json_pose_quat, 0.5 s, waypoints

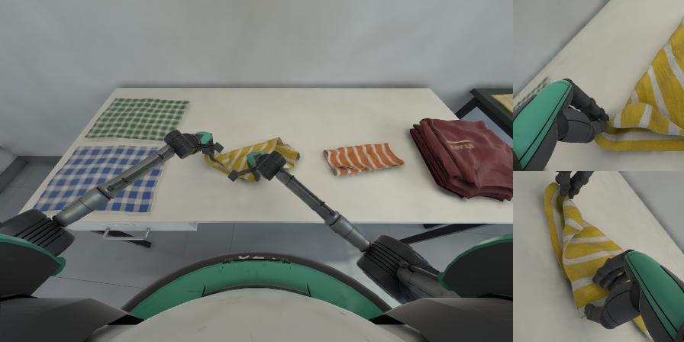R 448 8 805, 2 0 -100, 95 32 2, 34, tips 15 22 124, 21 71 126, 4 71 125, -12 72 122, -28 74 109. L 534 187 826, 9 -1 -100, -99 10 -9, 0, tips 15 -42 125, 22 -51 126, 5 -51 125, -13 -47 121, -27 -49 110. Base. Head 0 54. Camera 93 0 1370, 54 0 -84, 0 -100 0
{"right": {"position": [0.448, 0.008, 0.805], "rotation": [0.007, 0.582, 0.813, 0.005], "gripper": 0.034, "thumb": [0.015, 0.022, 0.124], "index": [0.021, 0.071, 0.126], "middle": [0.004, 0.071, 0.125], "ring": [-0.012, 0.072, 0.122], "little": [-0.028, 0.074, 0.109]}, "left": {"position": [0.534, 0.187, 0.826], "rotation": [0.033, -0.669, 0.742, -0.033], "gripper": 0.000, "thumb": [0.015, -0.042, 0.125], "index": [0.022, -0.051, 0.126], "middle": [0.005, -0.051, 0.125], "ring": [-0.013, -0.047, 0.121], "little": [-0.027, -0.049, 0.110]}, "base": [0.000, 0.000, 0.000], "head": [-0.001, 0.947]}

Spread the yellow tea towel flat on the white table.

{"right": {"position": [0.447, 0.008, 0.794], "rotation": [0.008, 0.582, 0.813, 0.007], "index": [0.020, 0.071, 0.126]}, "left": {"position": [0.534, 0.187, 0.825], "thumb": [0.020, -0.078, 0.105], "index": [0.018, -0.028, 0.115], "middle": [0.005, -0.041, 0.120], "ring": [-0.013, -0.048, 0.122]}}
